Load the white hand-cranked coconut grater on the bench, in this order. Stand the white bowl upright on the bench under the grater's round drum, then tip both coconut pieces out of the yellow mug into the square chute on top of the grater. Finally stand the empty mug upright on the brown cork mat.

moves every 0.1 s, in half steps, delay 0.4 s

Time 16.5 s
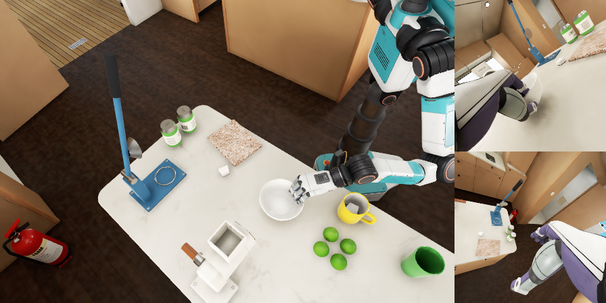C556 R534576441500600500400500492093t515490622i521603619m504605623r487605619l472601598e580576507 L538716347454588494588547512000t516458621i520440622m504447622r487448619l472446607e658713363

L474500484499484501500
L463500478499476501500
L450500471500470500500t499488495i500508498
L443500468500466500500
L439500466499462501500
L439500466499462501500
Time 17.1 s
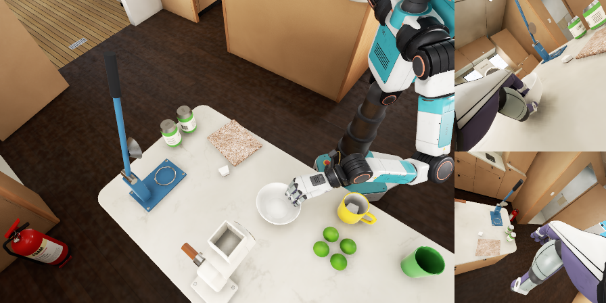C556 R534576441500600500400500492093t515490622i521603619m504605623r487605619l472601598e580576507 L532717343455588488586547522000t516458621i520440622m504447622r487448619l472446607e650717367

L440500468500462500500
L442500466500464500500
L443502468499466501500
L450506471497470500500
L461512478497478500500
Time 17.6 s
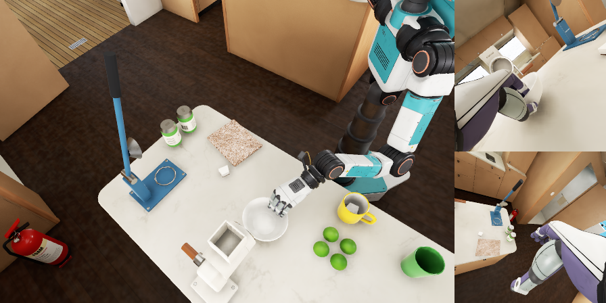C556 R534576441500600500400500492093t515490622i521603619m504605623r487605619l472601598e580576507 L516717333461589474573546550000t516458621i520440622m504447622r487448619l472446607e624721379

L469516483499486501500
L481520488500492500500
L490520493t499491496i500506499m501503499r501500500
L496514496t499497499i500502500m500501500r501500500
L499508499t500501500i500499500m499500500r499500500
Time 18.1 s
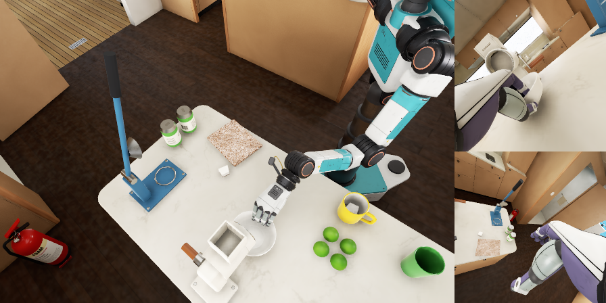C556 R534576441500600500400500492093t515490622i521603619m504605623r487605619l472601598e580576507 L504720326468588465559547565000t516458621i520440622m504447622r487448619l472446607e606718387

Lm500499500r499499500l500499500
Li500499500l500498500
Lt500501500i500499500m500498500r500498500
L501500499t500503500i500497500m500497500r500497500l499497501
Lt499510500i500489501m500491500r500491500l499491501
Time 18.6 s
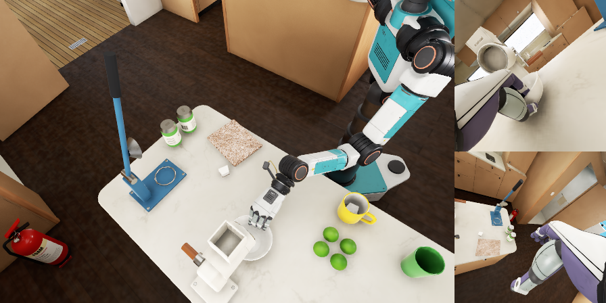C556 R534576441500600500400500492093t515490622i521603619m504605623r487605619l472601598e580576507 L502723325469588465559547566002t516460622i520439622m503447623r487448619l472446607e604718387

Li500491500m500491500r500490500l499487500
Li500495500m500493500r500492500l501493500
Li500501500l501495500
L503494503t500502500i500499500m500497500r501496500l501497500
L506488505t500505500i500496500m500495500r501494500l500495500
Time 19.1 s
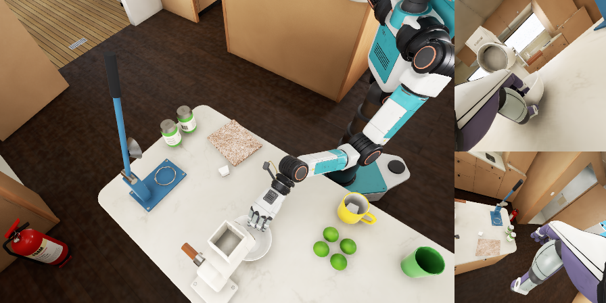C556 R534576441500600500400500492093t515490622i521603619m504605623r487605619l472601598e580576507 L502724324469588465559547566019t515468622i520430623m504438623r487439619l471436608e605718387

L510476509t500507500i501494500m500493500r500493500l500495500
L518464516499498501500i500496500
L528458520499494504500i500499500m500498500
L537458522499486510500t500504500i500497500m500496500r500496500l500496499e524512506
L544464523497478519500t500507500i500493500m500493500r500493500l500493499e538516499
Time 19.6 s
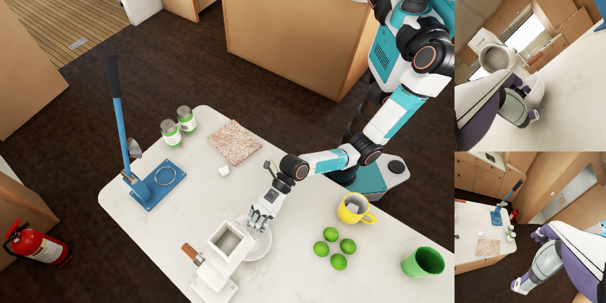C556 R534576441500600500400500492093t515490622i521603619m504605623r487605619l472601598e580576507 L503721325469588465559547566031t515474622i521426623m504430623r488430619l472428608e605718387

L551474521494470524500t500510500i500490500m500491500r500491500l500492498e544520505
L554484521493464529500t500511500i500490500m500490500r500490500l500492498e543520515
L556488521493460532500t500511500i500490499m501489500r500489500l500492498e540516515
L556490521493458534500t500511500i500490498m501489500r500489500l500490497e535512512
L556490521493456534500t500511500i500490498m500489500r500489500l500490496e527510506
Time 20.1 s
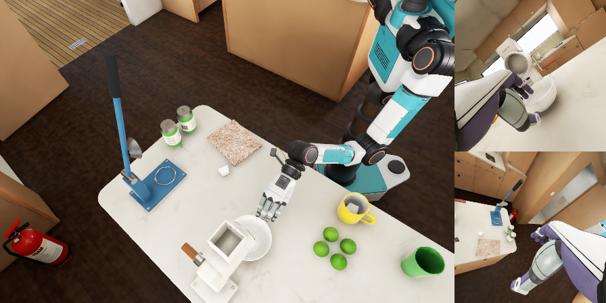C556 R534576441500600500400500492093t515490622i521603619m504605623r487605619l472601598e580576507 L512712330465584459544554572045t515481622i521420623m504423623r487423619l472421607e610721389

L556490521493456534500t500511500i500490497m500489500l499490496e520506502
L555490520493456534500t500511500i500492498m500490500r500490500l499493496e510504509
L555492520493456534500t500507500e503502508
L555492520492458533500l500498499e496502507
L553492518492458533500i500501500l500499499e491502513
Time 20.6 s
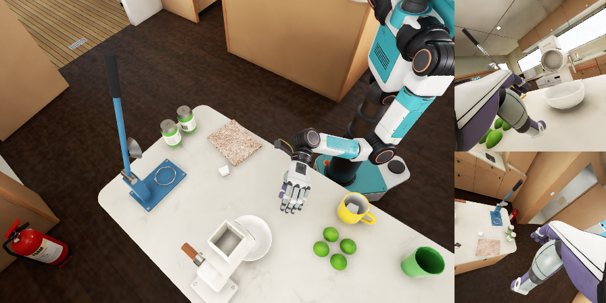C556 R534576441500600500400500492093t515490622i521603619m504605623r487605619l472601598e580576507 L529707336461567437491565575083t515500622i521401621m504404623r487405619l472405602e622725392

L553492518495456533500e484502523
L555490520495456533500
L555490520493456534500
L553490518493456534500
L552490517493456534500
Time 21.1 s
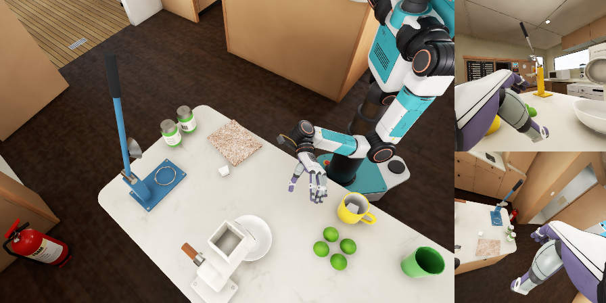C556 R534576441500600500400500492093t515490622i521603619m504605623r487605619l472601598e580576507 L544704341470551419443559558093t515507622i521398619m504398623r487397619l472400599e621726396

L552490517493456534500e469496550
L552490517495456533500e467494564
L551490519495456533500e467490554
L552488517493456534500e466486550
L549490514493460532500e465484557
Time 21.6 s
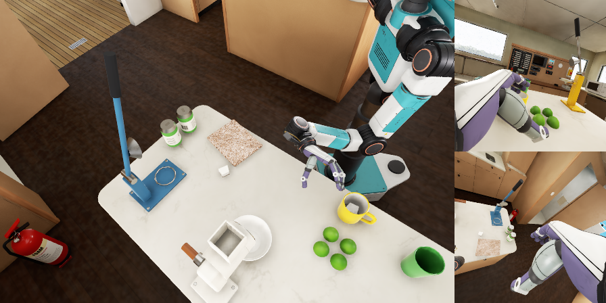C556 R534576441500600500400500492093t515490622i521603619m504605623r487605619l472601598e580576507 L560701345491538408410536524093t515507622i521398619m504398623r487397619l472400599e615726406

L543490515494466527500e466482556
L533492511495472520500e471484541
L523494507496482513500e480486525
L513496504499490507500e488492513
L506498500499496504500e493496505
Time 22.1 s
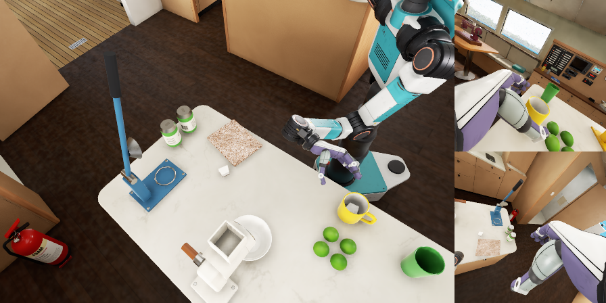C556 R534576441500600500400500492093t515490622i521603619m504605623r487605619l472601598e580576507 L574698350515534407401508486093t515507622i521398619m504398623r487397619l472400599e606722421

hold
L500498500500500500500
hold
hold
hold
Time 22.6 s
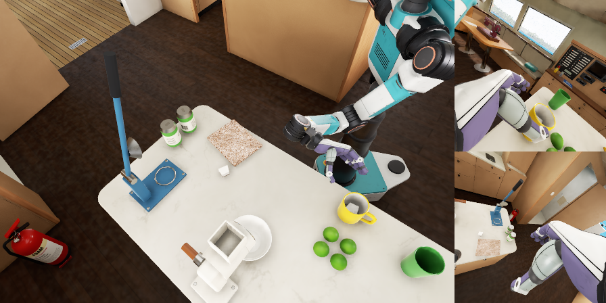C556 R534576441500600500400500492093t515490622i521603619m504605623r487605619l472601598e580576507 L578698351522534409403500477093t515507622i521398619m504398623r487397619l472400599e603720425

L503506494
L505514486
L507522477e510508480
L508530467e515510471
L512540457e521512462
L513546450t500499500m500501500r500501500e522514458
L514544448t500498500i500499500m499500500e523512456
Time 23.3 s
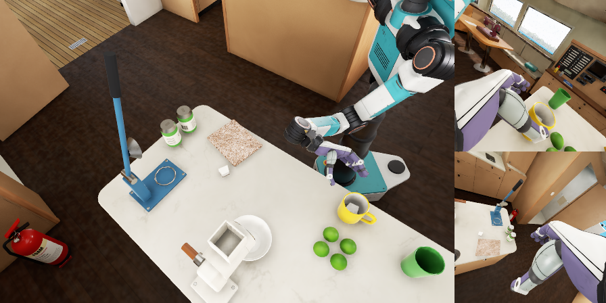C556 R534576441500600500400500492093t515490622i521603619m504605623r487605619l472601598e580576507 L578700348522534409403500477093t515507622i521398619m504398623r487397619l472400599e604721423

L513540450501500501500t500493501i500501501m500501500e521508459
L511532458t500501500e514504470
L510526468t500496500i500501500m500501500r500503500l500502501
L506516478t500486501i500505502m500505501r500505500l500504502
L504510487t500499500i500502501m500503500r500503500l500502501
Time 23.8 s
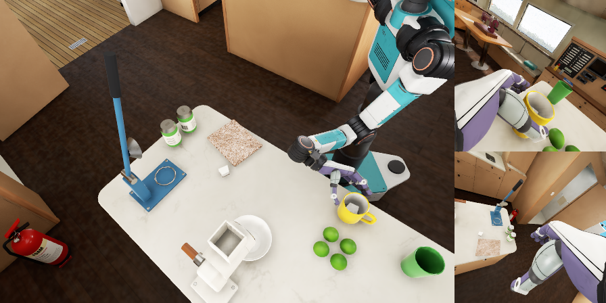C556 R534576441500600500400500492093t515490622i521603619m504605623r487605619l472601598e580576507 L582712335522534409403500477091t515504622i521398620m504398623r487398619l472400599e610724412

Lt500501499i500504501m500504499r500503500l500501501
Lt500505499i500499500m500503499
Lt500493500i500504501m500501500r500503500l500503501
Lt501479500i500511502m500504501r500504500l500504502
Lt502468497i500517503m500507501
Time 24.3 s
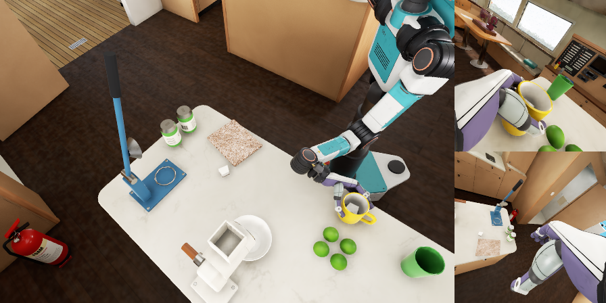C556 R534576441500600500400500492093t515490622i521603619m504605623r487605619l472601598e580576507 L583716329522534409403500476082t515499623i521402621m504402623r487403619l472403601e612725409

Li500515502m500507500
Lt501469494i500519502m500508499r500502500l500503501
Lr500505500l500504502
Li499518502r500504500
L501492501t502469495m500503500
